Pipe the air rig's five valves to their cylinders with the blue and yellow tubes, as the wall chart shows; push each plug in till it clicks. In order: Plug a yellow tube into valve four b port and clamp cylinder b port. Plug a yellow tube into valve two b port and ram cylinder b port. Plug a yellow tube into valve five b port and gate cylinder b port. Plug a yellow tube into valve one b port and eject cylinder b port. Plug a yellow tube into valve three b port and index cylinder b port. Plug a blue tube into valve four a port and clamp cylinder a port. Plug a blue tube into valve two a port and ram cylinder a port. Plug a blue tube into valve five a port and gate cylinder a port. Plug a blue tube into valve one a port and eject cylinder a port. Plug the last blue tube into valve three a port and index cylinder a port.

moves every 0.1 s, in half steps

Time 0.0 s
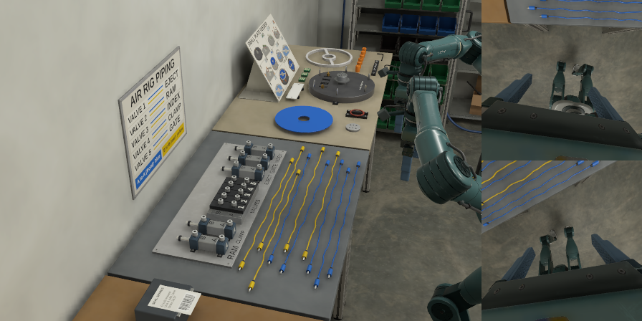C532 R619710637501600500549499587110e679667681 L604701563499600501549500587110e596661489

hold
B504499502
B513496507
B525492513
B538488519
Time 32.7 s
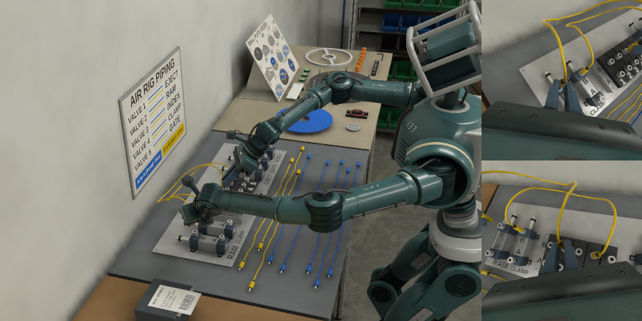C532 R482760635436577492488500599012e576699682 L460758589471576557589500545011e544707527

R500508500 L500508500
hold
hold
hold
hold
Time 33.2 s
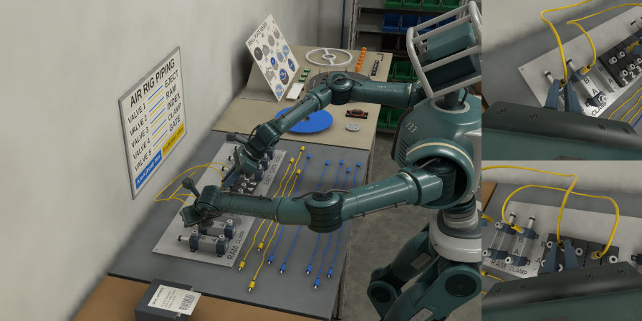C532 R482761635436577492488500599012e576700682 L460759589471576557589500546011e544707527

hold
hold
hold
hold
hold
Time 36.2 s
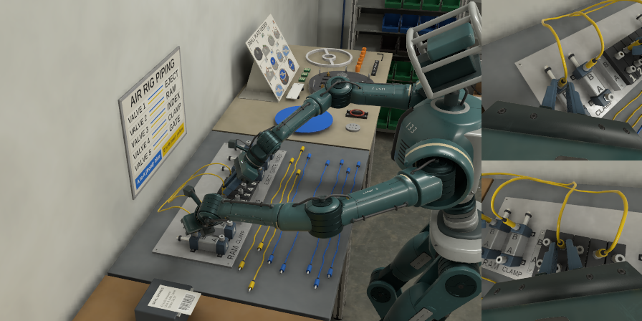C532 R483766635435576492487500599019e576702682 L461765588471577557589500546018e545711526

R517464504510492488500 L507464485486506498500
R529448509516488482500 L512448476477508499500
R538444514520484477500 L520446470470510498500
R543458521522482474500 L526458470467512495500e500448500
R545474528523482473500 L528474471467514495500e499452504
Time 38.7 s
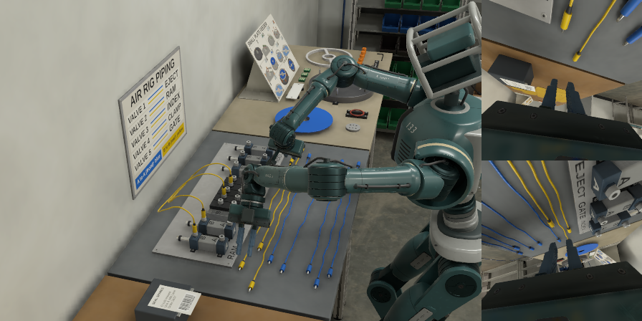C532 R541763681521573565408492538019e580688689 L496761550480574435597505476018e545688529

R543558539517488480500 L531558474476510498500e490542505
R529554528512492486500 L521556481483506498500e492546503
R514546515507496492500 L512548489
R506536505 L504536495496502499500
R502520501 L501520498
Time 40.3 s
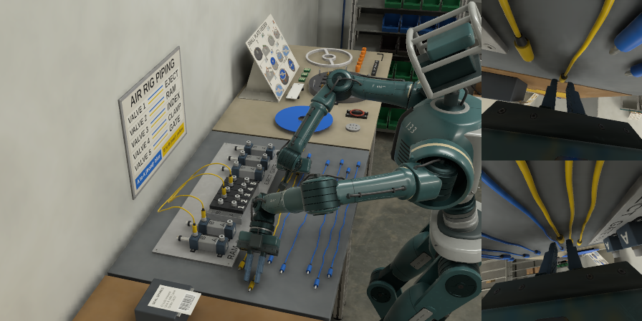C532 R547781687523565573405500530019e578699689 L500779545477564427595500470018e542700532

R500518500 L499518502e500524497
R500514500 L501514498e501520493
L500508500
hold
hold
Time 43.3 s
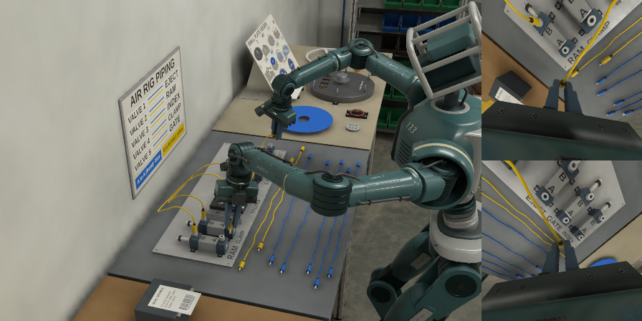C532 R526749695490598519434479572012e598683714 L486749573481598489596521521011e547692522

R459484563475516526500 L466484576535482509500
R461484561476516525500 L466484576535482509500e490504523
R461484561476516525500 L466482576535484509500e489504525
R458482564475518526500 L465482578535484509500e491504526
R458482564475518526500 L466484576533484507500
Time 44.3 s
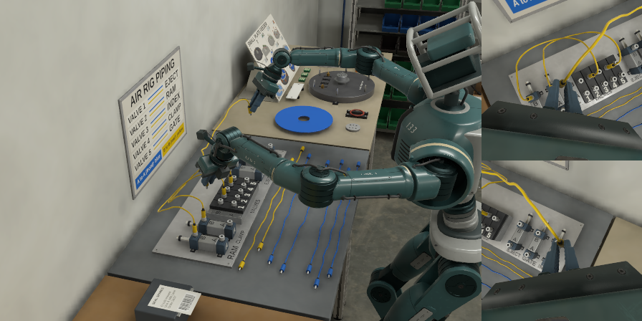C532 R505740728448585487467494594012e608693726 L469740615464584540581506559011e541697538

R461490524480508523500 L489488602530482508500
R468496491486502517500 L508496607523484507500e492500549
R476504461491494511500 L528506606515486505500
R483512433495488506500 L542510602506488502500
R488518421499486502500 L549516597502490501500
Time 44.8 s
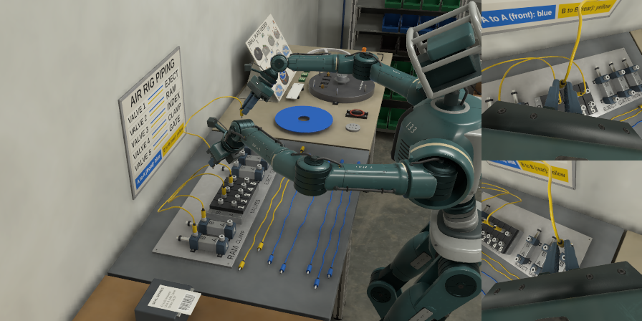C532 R498741720440577477464500593012e606698725 L475740642456577546572500569011e540698552

R488516419500484500500e486504488 L550516598500492500500
R491520421500484500500e482500487 L550520593500492500500
R499540433500486500500 L548534570500494500500
R506560453500490500500 L545550546500496500500e504512532
R508570472 L531558522500498500500e502514513
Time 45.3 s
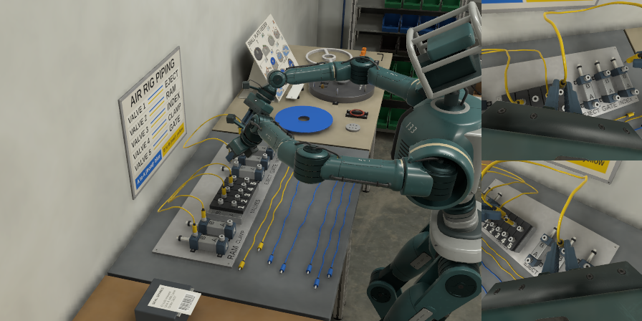C532 R497751703443577470454500589012e603701723 L487749661453577544568500573011e541699567

R508566491 L519556506
R506552500 L505546497
R502536501 L503534497
R500520500 L501520498
R500508500 L500508500
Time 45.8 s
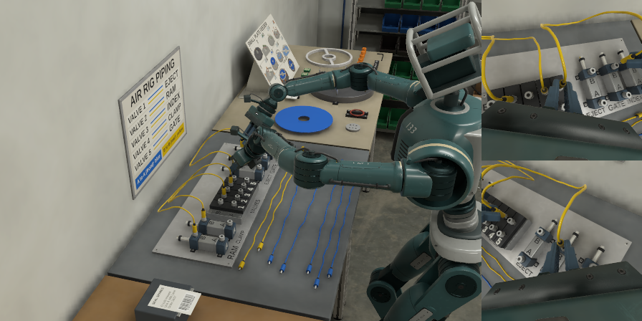C532 R498761702443576470453500589012e603707723 L489759661453577544568500573011e541704567

hold
hold
hold
hold
R500500500
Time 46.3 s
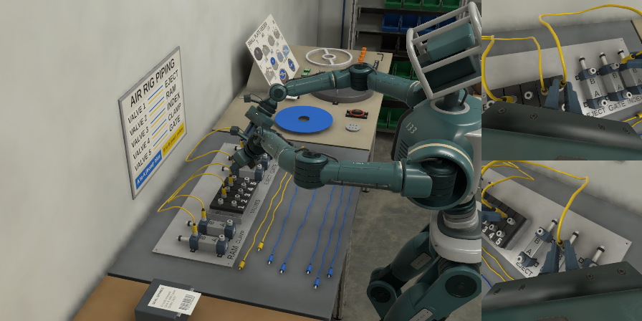C532 R498761702443577470454500589012e603707723 L489759661453577544568500573011e541704567

hold
hold
hold
hold
hold
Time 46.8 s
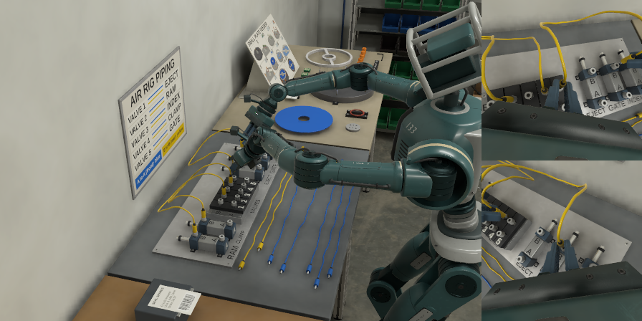C532 R498761702443577470454500589012e603707723 L489759661453577544568500573011e541704567

hold
hold
hold
R502506501 L503506500
R503512503 L503510500
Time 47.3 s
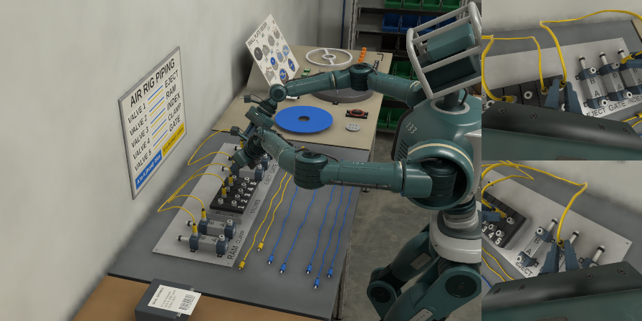C532 R498762702443577470454500589012e603707723 L489760661453577544568500573011e541704567

R503512503 L503512500
R502510501 L502510501
R502512501 L502512501
R500518500 L500516500
R500524500 L501524498
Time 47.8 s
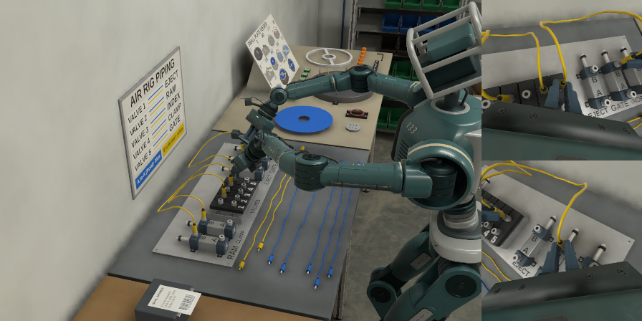C532 R499765703442576470454500589012e604709723 L489762661452576544568500573011e541706567

R501532498 L503532500500500500500
R503536500 L503536500
R503540500 L503540500
R503542500 L503540500
R503536500 L503536500
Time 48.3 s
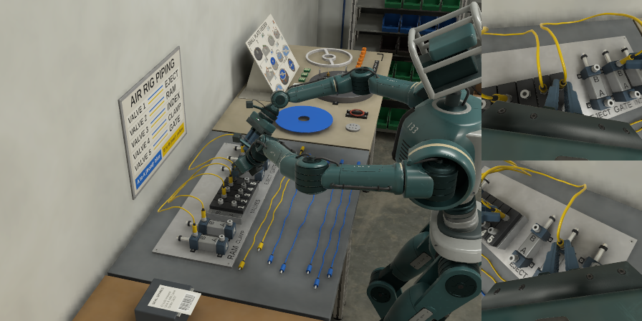C532 R498767703440574470454499589012e604712723 L489764661450574545568500574011e541708567

L503538500
L503536500
R503528500 L503528500
R503520500e495492496 L503520500e500496506
R502518501 L503518500
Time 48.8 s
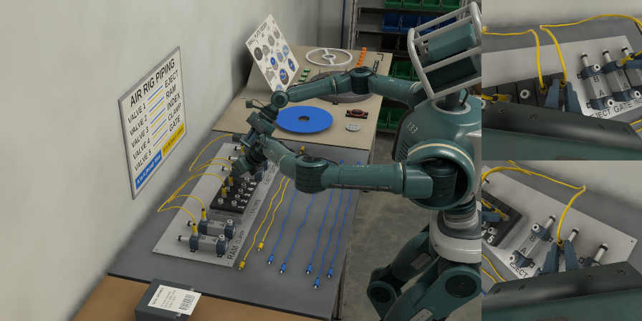C532 R498767703441575470454500589012e604711723 L489764661451575545568500574011e541708567

hold
hold
hold
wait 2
R502510501501500496510 L501510498497500497510
R500504500501500496507 L500504500497500497507
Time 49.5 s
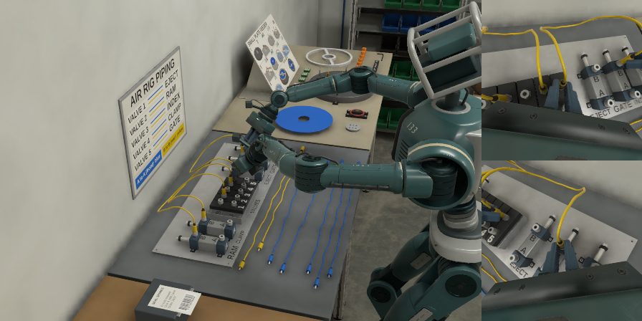C532 R499768703442576470454500589015e604711723 L489764661451575545568500574011e541707567

R498498499
R501490498501500498500 L503492500497500497500
R510480503507498495500 L508478494493504496500
R516464509511494491500 L512462486485508495500
R525448514519490484500 L516450475477512493500
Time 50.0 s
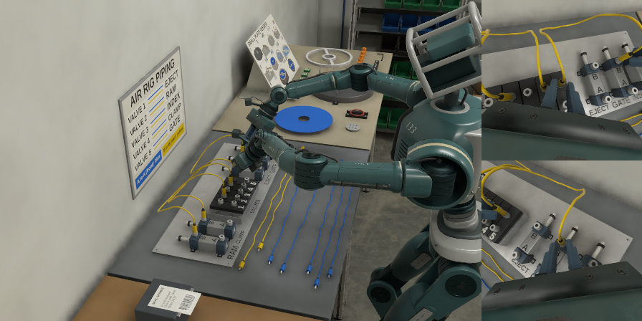C532 R500763704446579472452498588019e604707724 L490761659455579541570503572018e541704567

R534446516523490480500 L520446467471516491500
R537458518525488480500 L520456462468518491500
R538476517527486478500e495456493 L519472456467520490500
R539490515527486478500 L518490452467520490500
R539496515527488478500 L513498448467518490500
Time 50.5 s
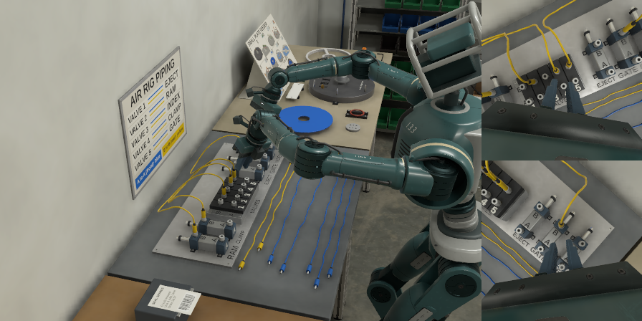C532 R510754708464592486441489580019e604695723 L496751649467591523581515556018e541695566

R540502518525488477500 L513502448465518491500e503480505
R538502517525488477500 L515500449465518491500
R538500517527488478500 L514500446465518491500
R540500518527488478500 L513500445467518490500
R540500518527488478500 L511500447467518490500
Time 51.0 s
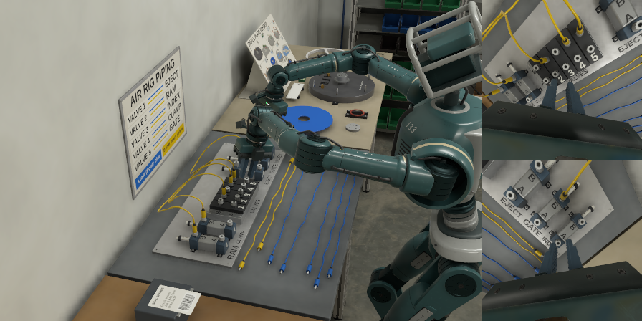C532 R520754713484599506430484570019e603690721 L499751635476597498590523536018e542691566

R538500517527488478500 L513500448467518490500
R538498517527488478500 L513498448465518491500
R540498518527486478500 L511498447465518491500
R538498517525486477500 L512498449467518490500
R538498517525488477500e490484487 L511498447467518490500
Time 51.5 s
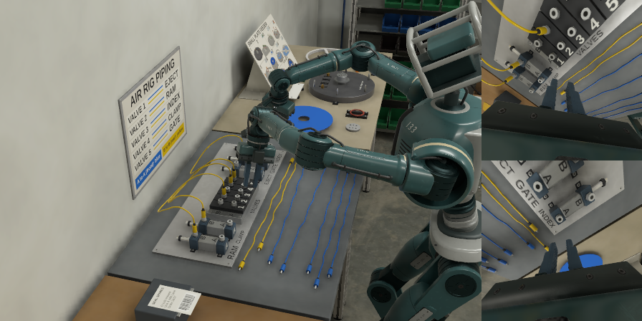C532 R531753717502596529419485557019e601687719 L502751621481594472597523513018e542690568

R537498518527488478500e493482486 L511498447467520490500e502488504
R540500518527488478500 L511500444465520491500
R541508520527488478500 L513508445465518491500
R543520521527488478500 L514522441467518490500
R546534521527488478500 L513536435467518490500
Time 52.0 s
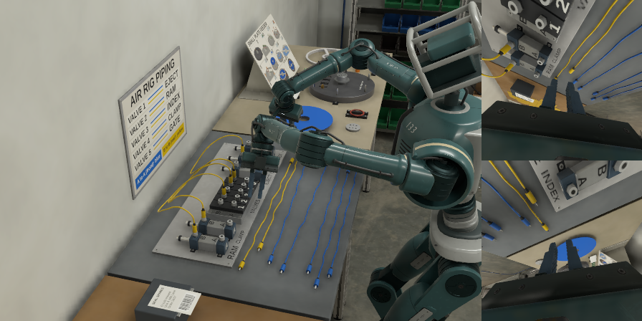C532 R541755722516584552411490544019e600684717 L505753606481583447598515489018e542689567

R548544520527488478500 L513548432467518490500
R550552522525488477500 L513556432468518491500
R546558521523490480500e492538503 L513562435470516492500e497526495
R537558516519492484500e492542503 L510560448475512495500e499526502
R526554512513494490500 L510556464483508496500
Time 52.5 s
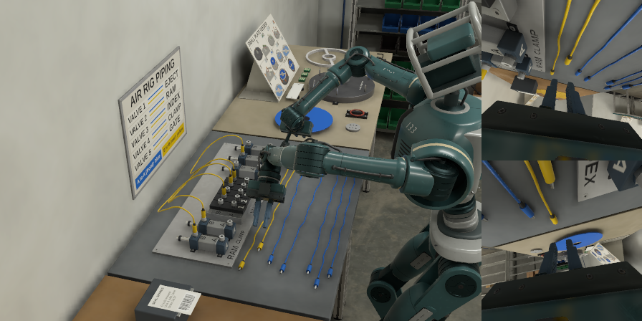C532 R554769727524567570406499533019e598692717 L508767589478567429596503472018e541695565

R513544506508496494500 L506546481490506497500
R504534501 L502536491
R500520500 L498520499
R500508500
L502500501
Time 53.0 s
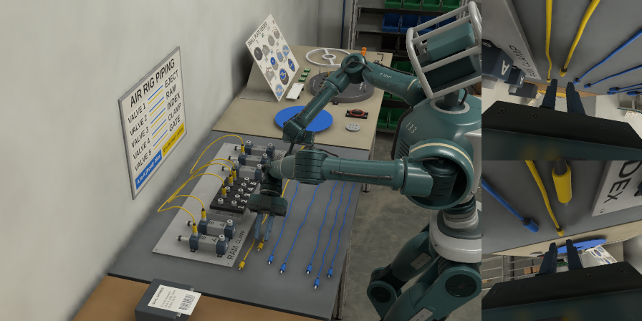C532 R555776728524564573405500531019e596696716 L508775586477564427595500470018e541700566

R500500500 L502500501
hold
hold
R499512502500498500500 L497510500
R497522503e499522502 L496520502
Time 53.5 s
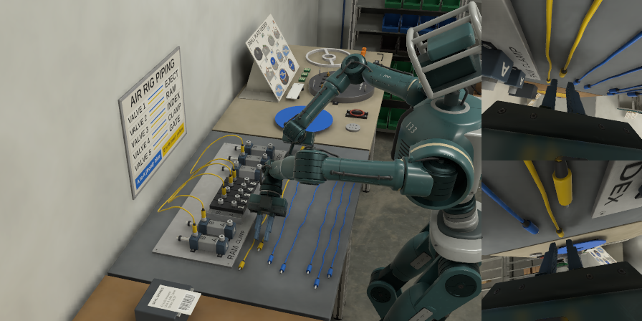C532 R555778728523564573405500530019e596697716 L508776586477564427595500470018e541701566

R499528502500498500500e502528504 L497526500
R499526502e502526504 L497522500
R500520500 L500518500
R500512500 L500514500
R500508500
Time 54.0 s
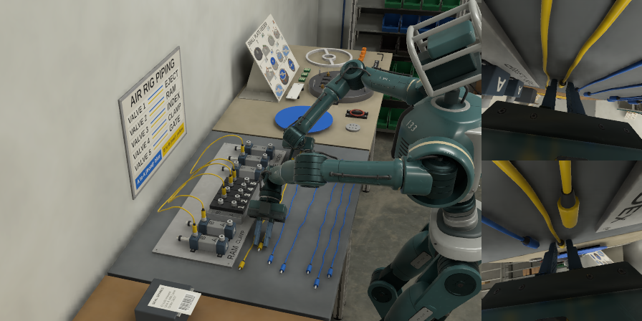C532 R555783728523564573405500530019e596702716 L508781587477564427595500470018e541704568

hold
hold
R500502500500500500481 L500500500501500498481
hold
hold
hold
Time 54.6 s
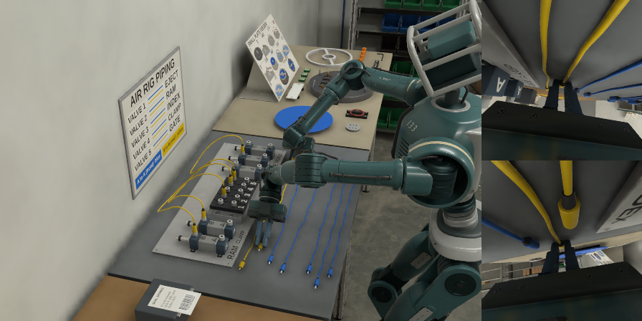C532 R555783728523564573405500530012e596703716 L508781587477565427595500470012e541704567

R499500502499500502500 L499498502502498501500
R494488498495502506500 L496490505506496502500
R488474495488506511500 L494476510513492503500
R484456491483512517500 L491460516523488504500
R479446490479516521500 L487448521530486508500
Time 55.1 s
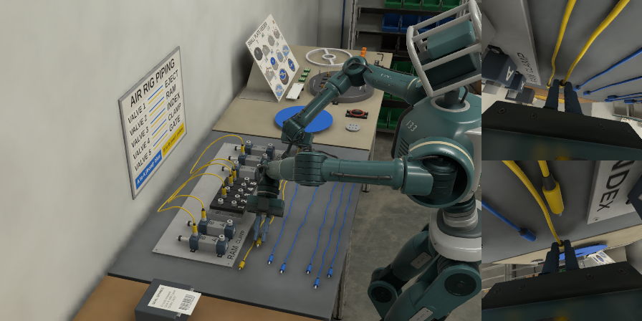C532 R553778727521571567406495535012e599699719 L507776589479571432597504475011e540701564

R476442488478516523500 L486444522533484507500
R474440488475516523500 L485442524533482507500
R474438488475516526500 L484442525533482507500
R475438489476516525500e527472515 L482444524533484507500
R471444488476516525500e522476511 L479448521533484507500e506472466
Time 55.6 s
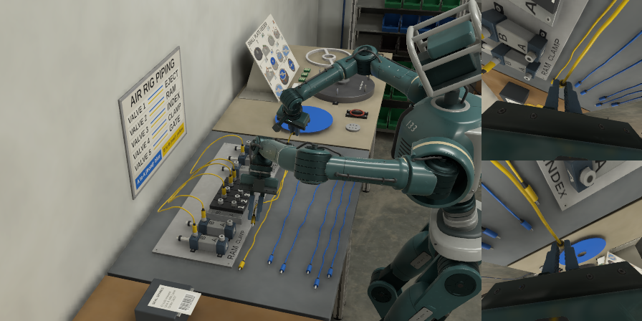C532 R546762724512587547415484551012e607692725 L503761595483587454598516493011e540692554

R465448489476516525500e519484508 L476452519533484507500e505474470
R461456490476518525500e513490506 L470458516533482507500e505482467
R458466490475516523500e509496505 L466468513534482506500e503494469
R451472490474516525500 L458474509534482506500
R448478490475516526500 L455480506533484507500
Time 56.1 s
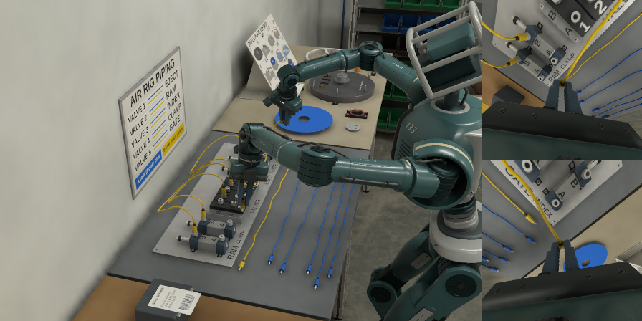C532 R535751722497597526428480567012e609689726 L494751599483597481597520515011e541688545

R445482490476518525500 L454484505533484507500
R445484490476516525500 L452486504533482507500
R444484489475516526500 L449484504535482509500
R445484490475516526500 L451484505533484510500
R444482492476516525500 L449482504533484510500
